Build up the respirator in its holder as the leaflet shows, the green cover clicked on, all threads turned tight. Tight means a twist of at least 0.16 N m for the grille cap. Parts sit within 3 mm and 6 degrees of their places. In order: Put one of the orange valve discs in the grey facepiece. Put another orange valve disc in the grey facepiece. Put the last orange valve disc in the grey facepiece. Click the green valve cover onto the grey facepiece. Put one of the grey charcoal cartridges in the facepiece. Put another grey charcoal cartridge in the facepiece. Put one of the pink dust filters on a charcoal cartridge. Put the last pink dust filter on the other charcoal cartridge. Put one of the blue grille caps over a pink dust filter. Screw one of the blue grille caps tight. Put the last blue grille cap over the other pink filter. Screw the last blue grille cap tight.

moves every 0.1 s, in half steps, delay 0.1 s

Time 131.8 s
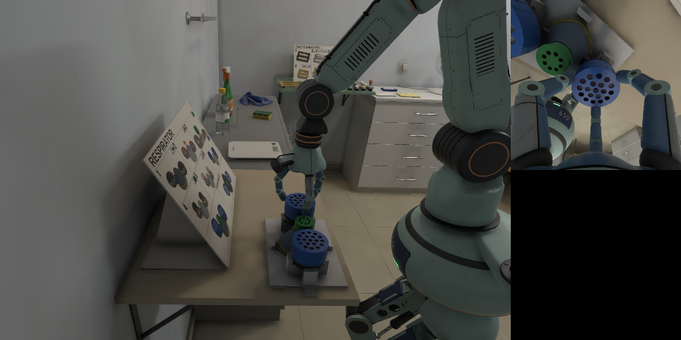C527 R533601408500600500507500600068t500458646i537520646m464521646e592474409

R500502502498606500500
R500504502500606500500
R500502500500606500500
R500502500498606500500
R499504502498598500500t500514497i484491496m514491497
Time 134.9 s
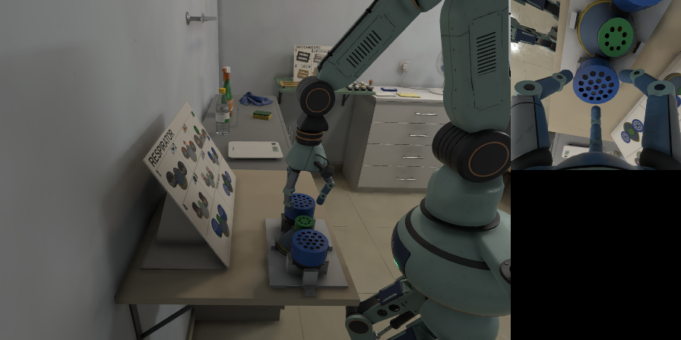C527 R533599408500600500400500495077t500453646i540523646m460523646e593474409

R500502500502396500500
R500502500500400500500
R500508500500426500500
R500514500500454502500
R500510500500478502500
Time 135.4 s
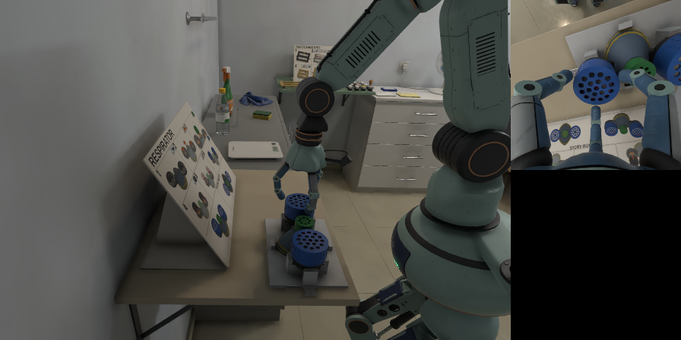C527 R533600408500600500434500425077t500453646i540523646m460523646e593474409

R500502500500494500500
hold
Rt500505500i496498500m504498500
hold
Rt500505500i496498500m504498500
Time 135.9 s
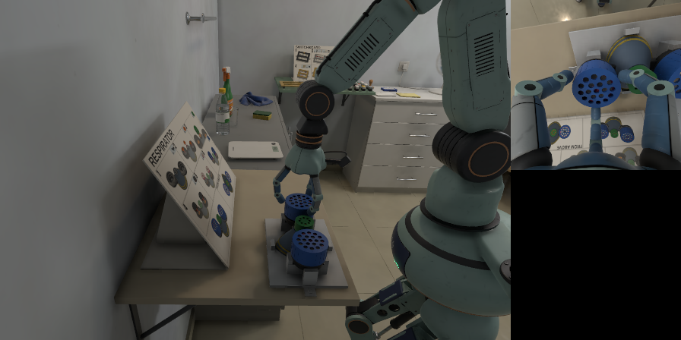C527 R533601408500600500442500419073t500456647i539522646m461522646e592474409

Rt500501500i499500500m501499500
Rt500507499i491495499m509495499
Rt500514497i482490496m518489496
R500500500500506500500t500519495i476486493m524486493
R500500500500542500500
R500500500500580500500m522487493
R500500500500598500500
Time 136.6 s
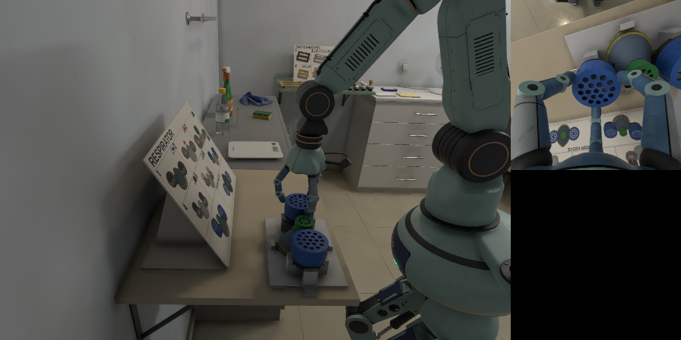C527 R533601408500600500420500441068t500458646i537521646m464521647e592474409

R500500500498602500500
R500500500498602499500
R500500500498602499500
R498500500500602500500
R500500500500600500500
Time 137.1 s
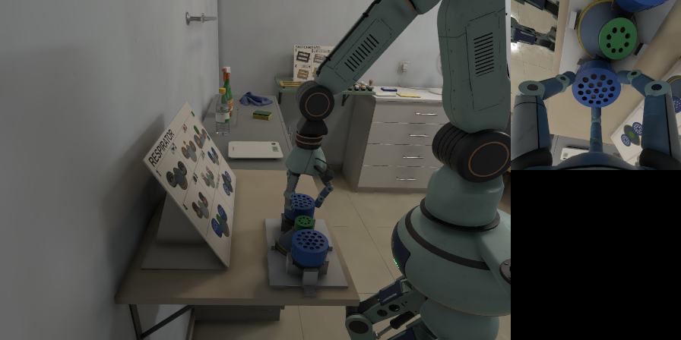C527 R533601408500600500403500523068t500458646i537521646m465521646e592474409

R500500500498602500500
R500500502498600500500
R500500502498600500500
R499500502498602500500
R499500502498602500500
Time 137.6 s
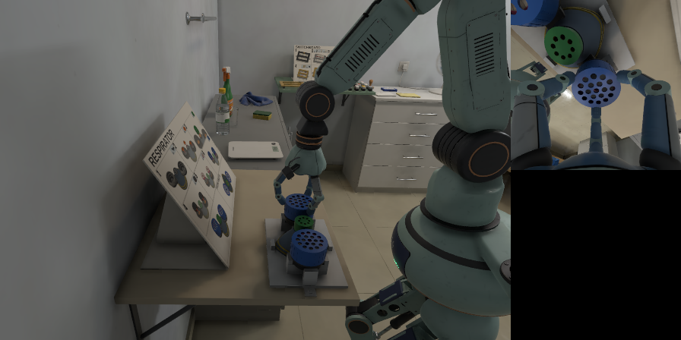C527 R533601408500600500464500593068t500458646i537520646m465521646e592474409

R500500502498602500500
R500500502498600500500i477489493m520487493
R500500502498602500500
R500500502498600500500
R500500502500600500500
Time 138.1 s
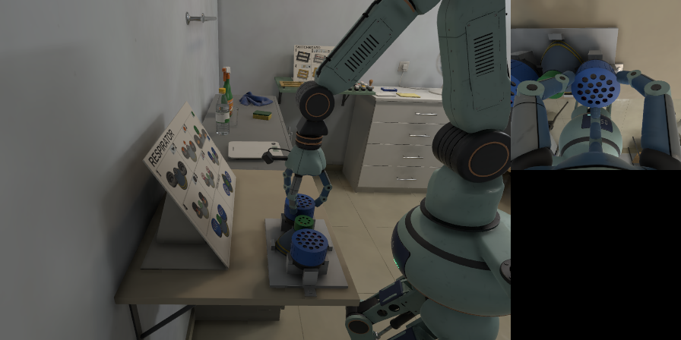C527 R533601408500600500564500577068t500458646i536521646m464520646e592474409

R500500502500602500500
R500502502498594500500
R500500502498560500500i479488493m523488493
hold
hold
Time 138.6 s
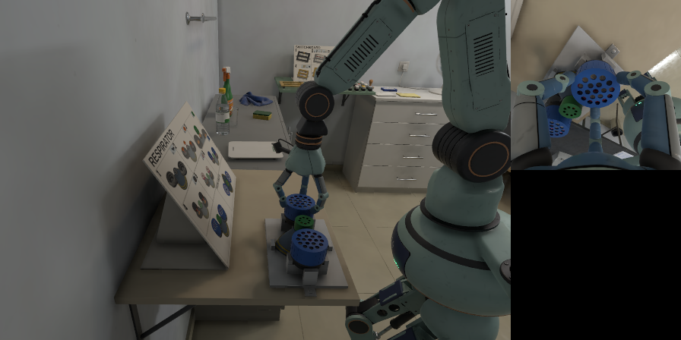C527 R533602408500600500597500523068t500458646i536521646m463520646e591474409

hold
Rt500510499i489493498m512494498
Rt500501500i499500500m500500501
Rt500498500i502501500m498501500
Rt500496500i503502500m497502500
hold
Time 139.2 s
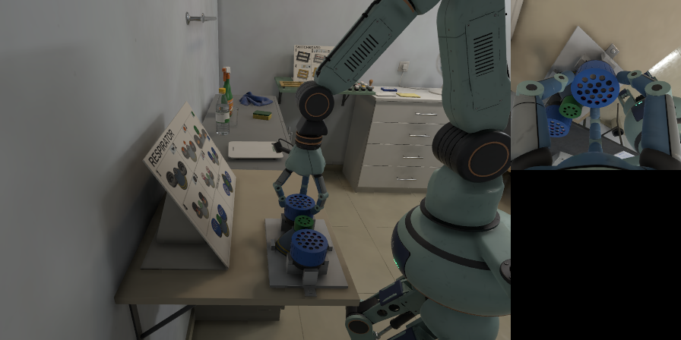C527 R533601408500600500597500523072t500455647i537522646m461521647e591474409

Ri502501500
Ri502501500m499501500
Rm500501500
R500496500500492500500
R500490500500478500500m500501500
R500488500500452500500
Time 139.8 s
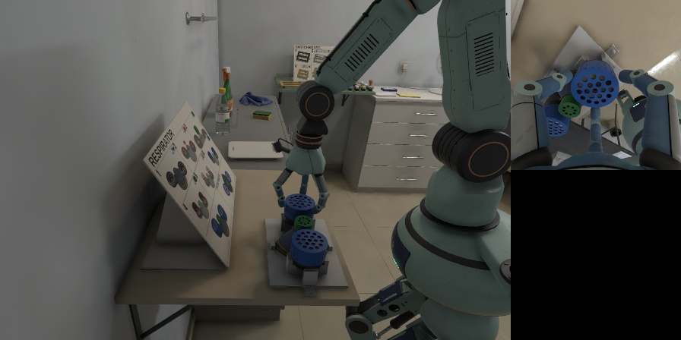C527 R533601408500600500596500528077t500453647i540523646m460522647e592474409

R500494500502424500500
R500498500502408500500
R500500498500402500500
R500500500500400502500
R500500500500400502500
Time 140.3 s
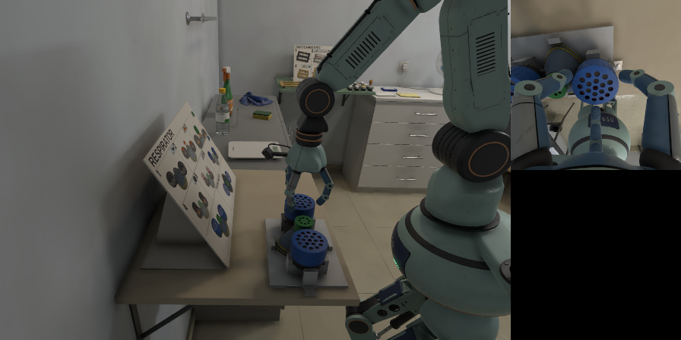C527 R533600408500600500549500587077t500453647i540523646m460523647e593474409

R500500500502400500500
R498500500502400500500
R498500500500402500500
R500500500500400500500
R500500500502400500500
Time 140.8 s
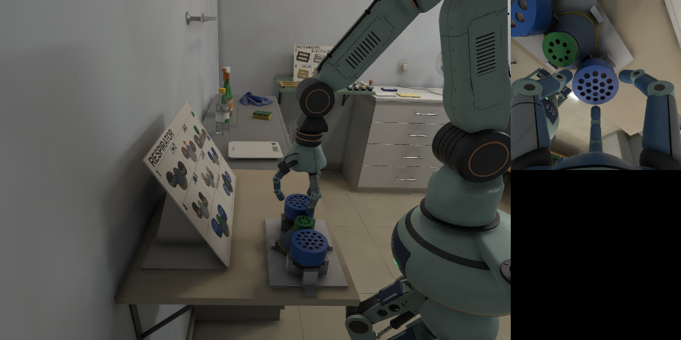C527 R533600408500600500457500590077t500453647i540523646m460523647e593474409

R500500500502402500500
R500500500500400500500
R500500500500400500500
R500500500502402500500
R500500500502400500500
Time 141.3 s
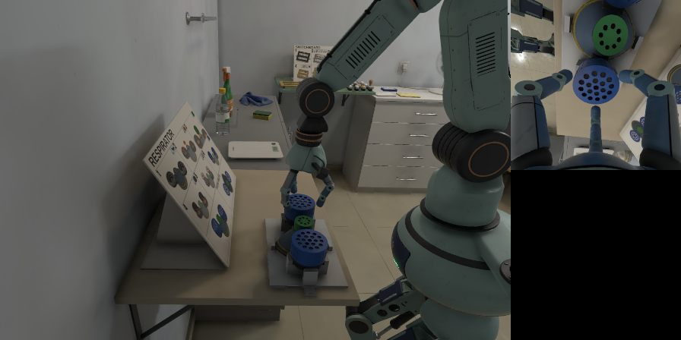C527 R533600408500600500402500517077t500453647i540523646m460523647e593474409

R500500500500400500500
R500500500500402500500
R500500500500402502500
R500500500502400501500
R500504500502414500500
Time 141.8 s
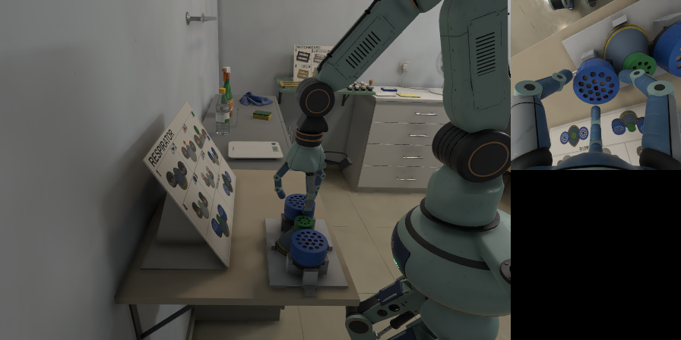C527 R533600408500600500436500423077t500453647i540523646m460523647e593474409

R500512500500440500500
R500512500500466500500
R500506500500488500500
hold
R500500500500500500500
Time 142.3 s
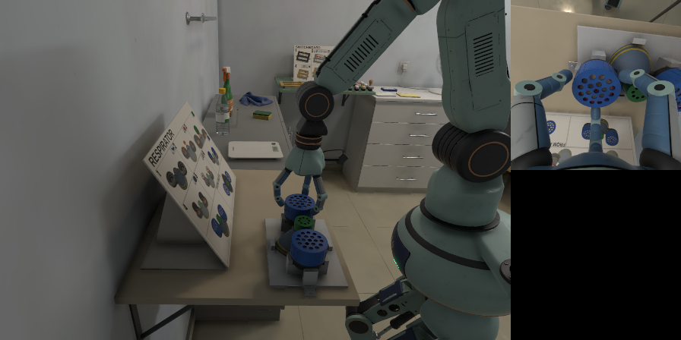C527 R533602408500600500461500408077t500453647i540523646m460523647e591474409

Rt500505500i496497500m504498500
hold
Rt500505500i496498500m504498500
Rt500505500i500501500m501500500
Rt500504499i495498499m505498499
Rt500510498i486492497m514492497
Rt500516496i477487494m522487494
Rt500518495i476486493m524486493
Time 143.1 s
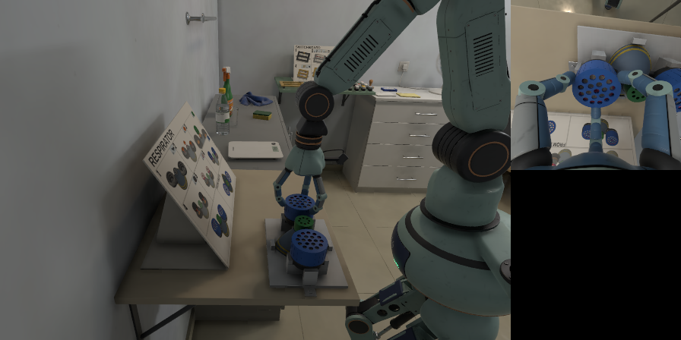C527 R533602408500600500461500408069t500459647i537522646m463521646e591474409

R500500500500522500500
R500500502500564500500m523488493
R500500500500592500500
R500500500500600500500
R500500500498602500500
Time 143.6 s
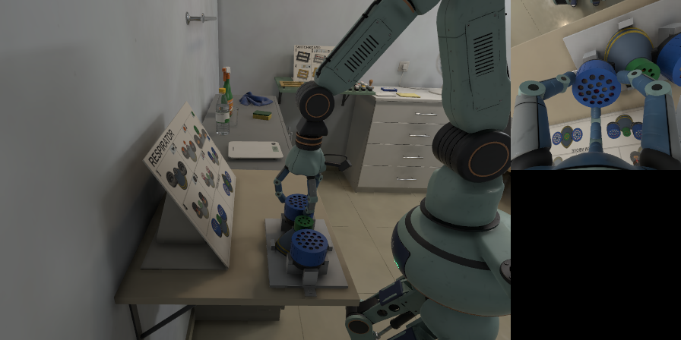C527 R533602408500600500421500438067t500459646i537521646m464521646e591474409

R500500500498600500500
R500500500498600499500
R500500500498602499500
R500500502500600500500
R500500500500602500500
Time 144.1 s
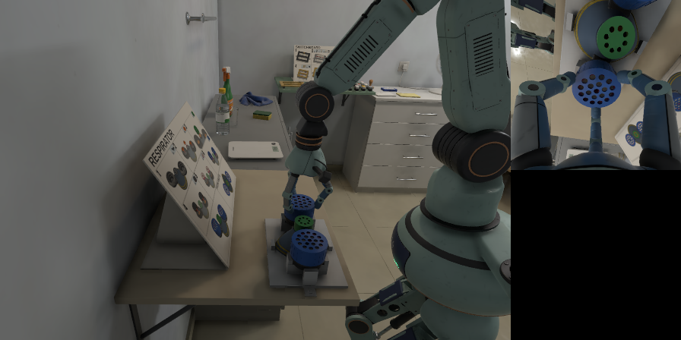C527 R533602408500600500404500530067t500459646i538521646m464521646e591475409

R498500500498600500500i475489493
R499500502498600500500
R500500502498600500500
R500500502498602500500
R499500502498600500500
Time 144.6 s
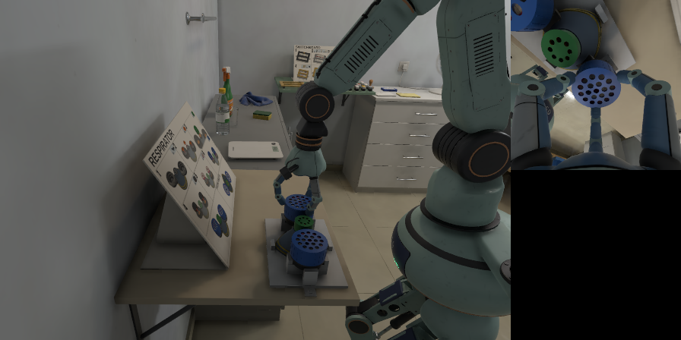C527 R533602408500600500469500595067t500459646i538520646m464520646e591475409

R499500502498600500500
R500500502498602500500
R500500502498600500500
R500500502498600500500
R500500502500600500500
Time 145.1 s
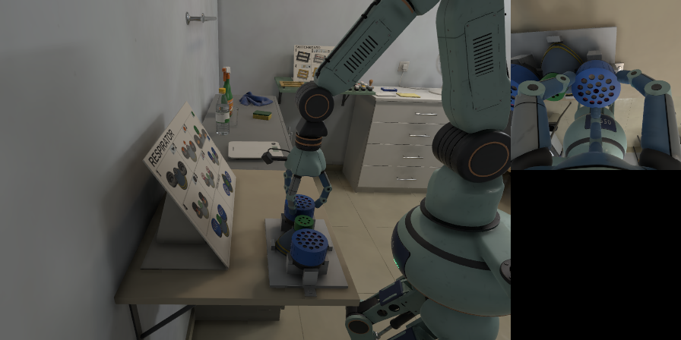C527 R533602408500600500560500580067t500459646i538520646m464521646e591475409

R500500502500580500500
R499500504500538500500i472495492m519483493
R501500504i470500492m515477493
Ri470502493m514474493
R500500502500504502500
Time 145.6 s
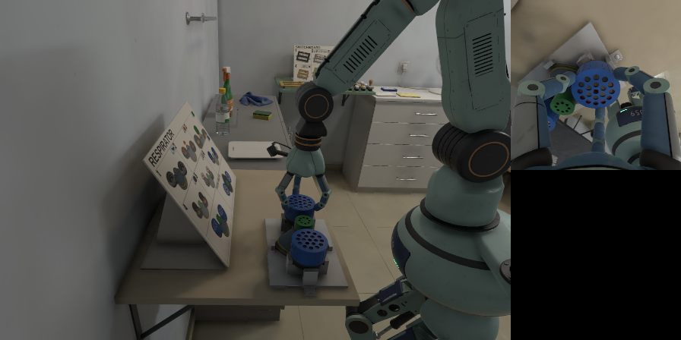C527 R533602408501600500588499547067t500459646i539514646m468527646e591475409

Ri471503493m514473493
R500500500500506500500i471503493m514472493
Rt500509498i486499497m508486497
Rt500501500i501498500m501500500
Rt500498500i503499500m498501500
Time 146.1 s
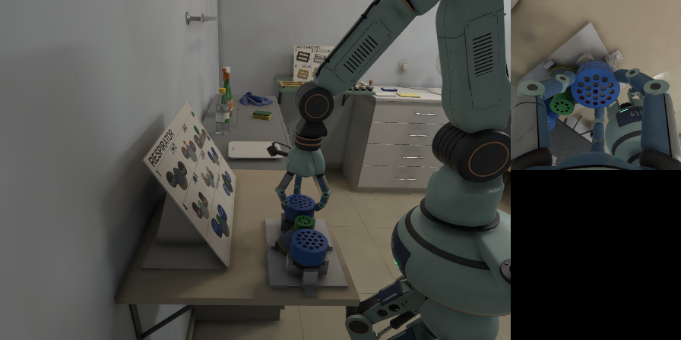C527 R533602408500600500588500547068t500458646i538517646m467527646e591475409

Rt500497500i504501500m496502500
Rt500497500i503502500
hold
Ri501503500m497498500
Rt500499500i499504500m497496500
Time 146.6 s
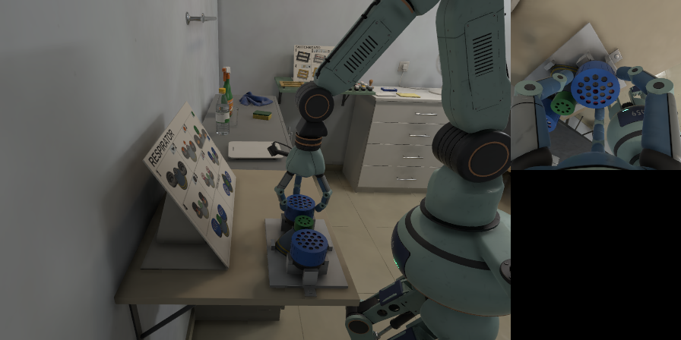C527 R533602408500600500589500545076t500454646i542517646m464529646e591475409

Ri499505500m497496500
Rm498497500
hold
Ri500501500
Rm499499500
R500490500
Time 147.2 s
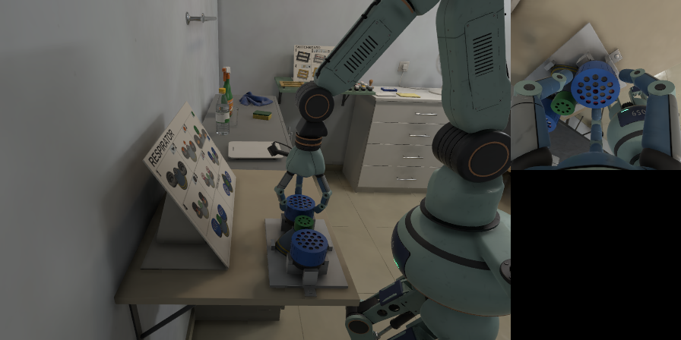C527 R533602408500600500589500545077t500453646i541523646m460524646e591475409

R502472500
R508448500t500493500i506504500m494503500
R516424500
R529416499
R543422499
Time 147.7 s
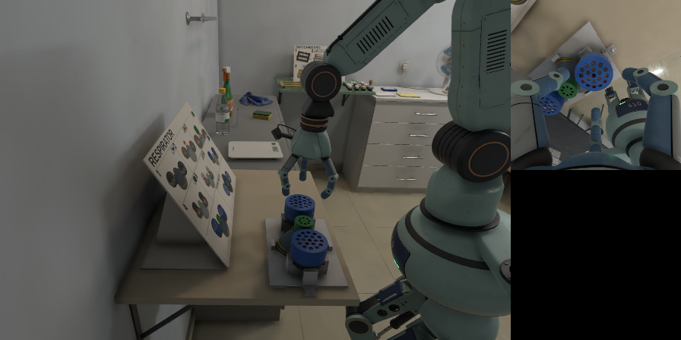C527 R535589408500600500589500545088t500447647i546526646m455526646e601472409

R545438499
R535456499
R520476499
R508492500
hold
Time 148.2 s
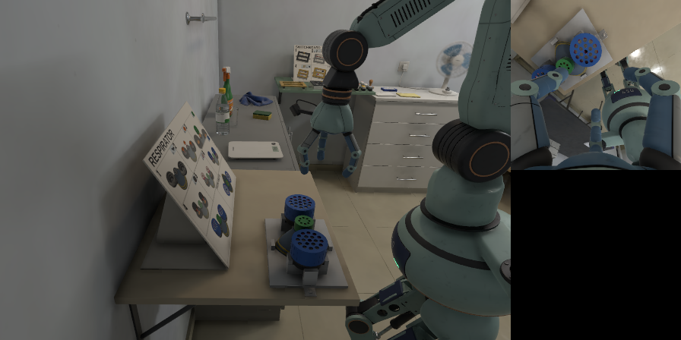C527 R544576408500600500589500545091t500447646i547527646m454526646e619469409

hold
hold
hold
hold
hold
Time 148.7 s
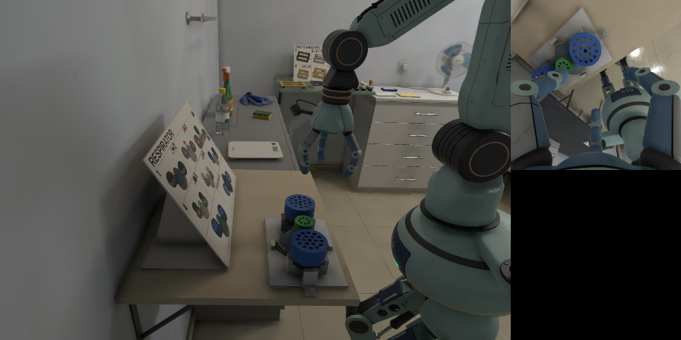C527 R544576408500600500589500545091t500447646i547527646m454526646e619469409

hold
hold
hold
hold
hold
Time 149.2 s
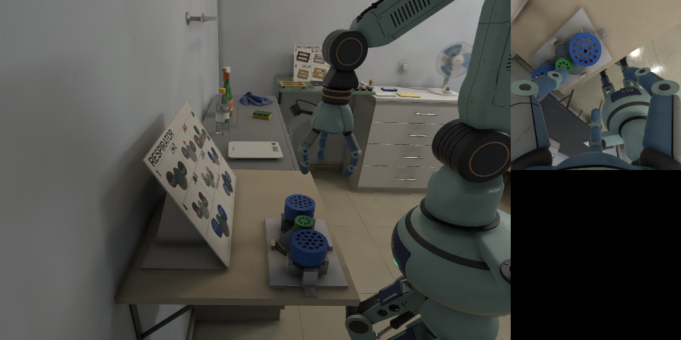C527 R544576408500600500589500545091t500447646i547527646m454526646e619469409

done
